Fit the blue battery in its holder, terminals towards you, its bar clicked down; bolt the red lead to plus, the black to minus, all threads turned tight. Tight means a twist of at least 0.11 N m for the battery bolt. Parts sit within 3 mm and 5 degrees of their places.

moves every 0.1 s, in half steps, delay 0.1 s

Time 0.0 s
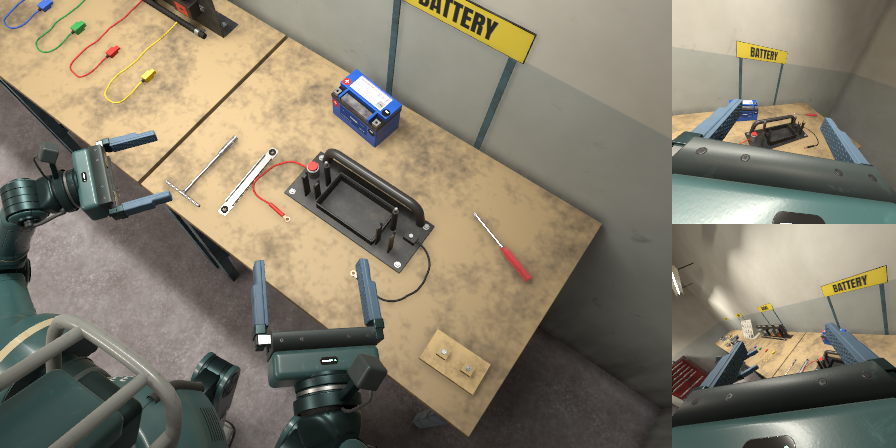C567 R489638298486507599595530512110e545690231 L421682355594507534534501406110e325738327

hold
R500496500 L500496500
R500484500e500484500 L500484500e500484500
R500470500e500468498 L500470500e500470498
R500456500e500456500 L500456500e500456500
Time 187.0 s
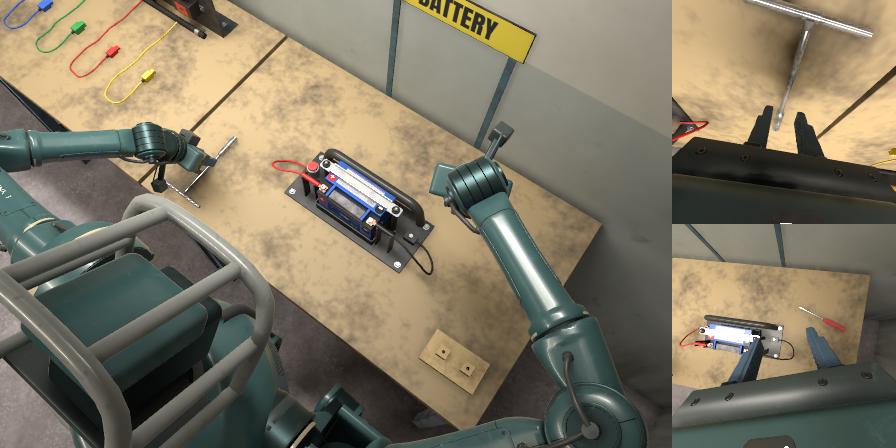C567 R547694351514588545596500471060e559636254 L414756404526590536420499560040e340672352

L482418516
L484426514e482478474
L486440510
L488456508
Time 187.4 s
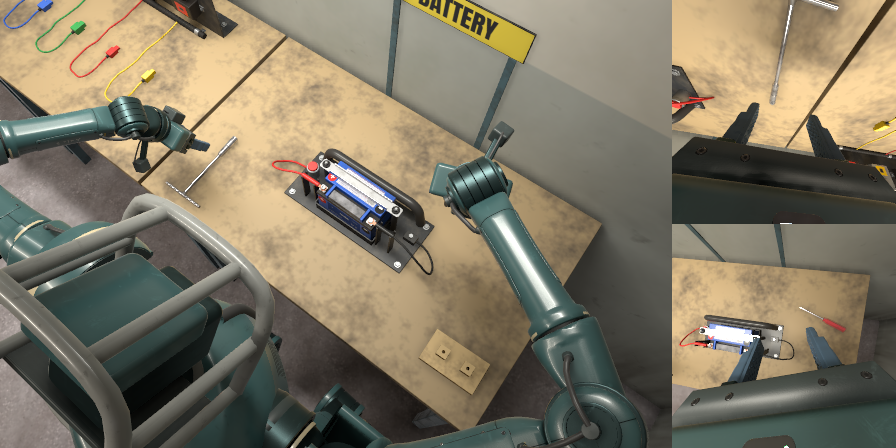C567 R547694351514588545596500471060e559636254 L410740407526590536420499560070e337666347

L492474506
L496486504
hold
hold
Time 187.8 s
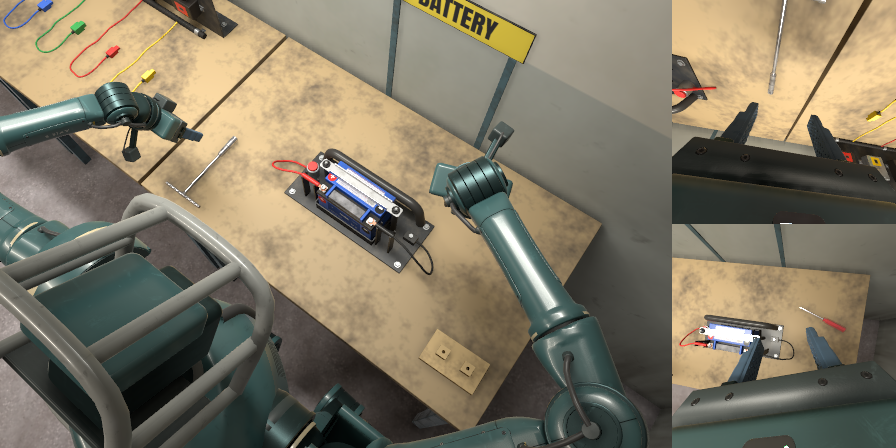C567 R547694351514588545596500471060e559636254 L409735408526590536420499560070e336665345

hold
hold
hold
L502502502
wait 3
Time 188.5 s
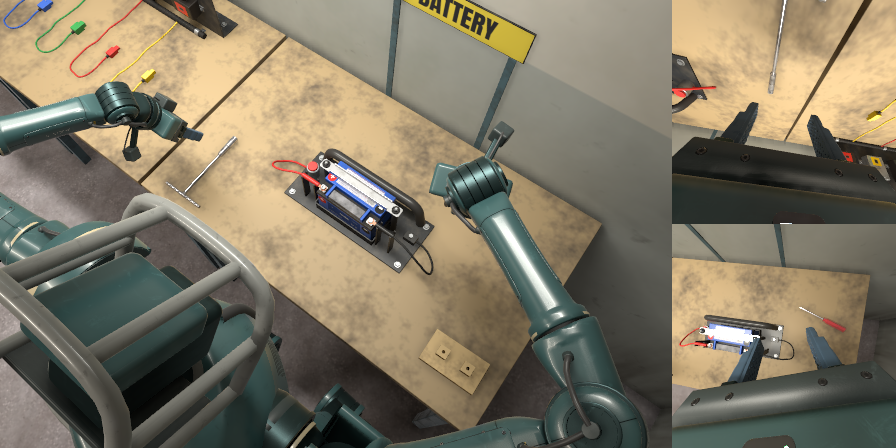C567 R547694351514588545596500471060e559636254 L409735408526590536420499560070e336665346

hold
hold
hold
hold
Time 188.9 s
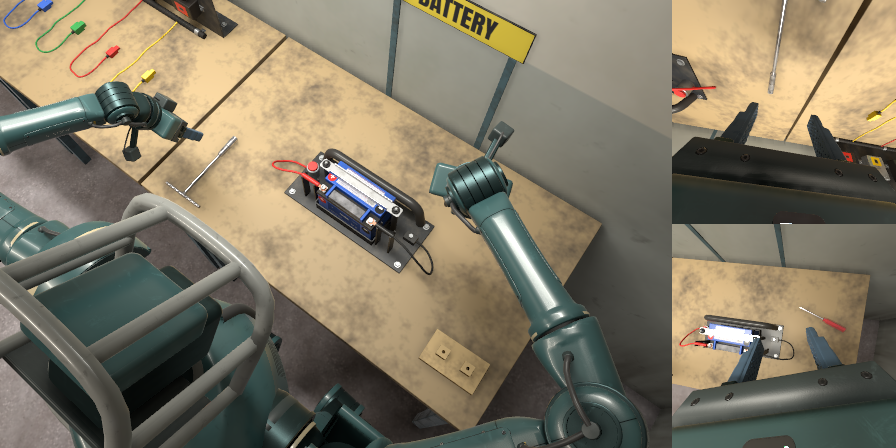C567 R547694351514588545596500471060e559636254 L409735408526590536420499560070e336665346

hold
hold
hold
hold
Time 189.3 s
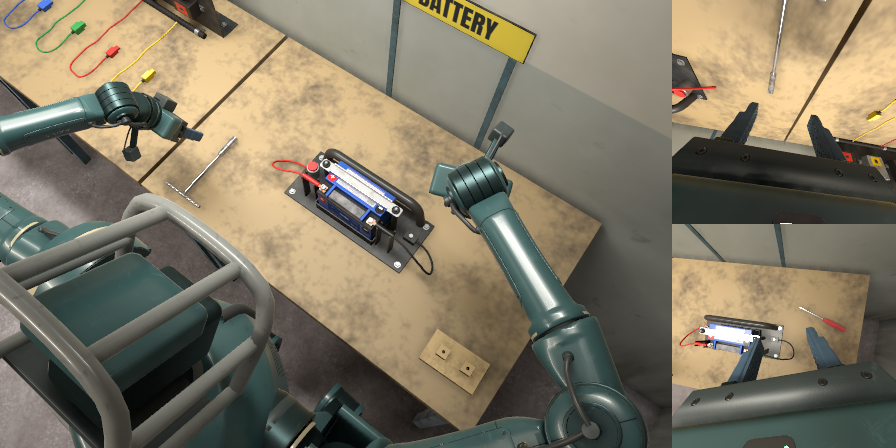C567 R547694351514588545596500471060e559636254 L409735408526590536420499560070e336665346

done
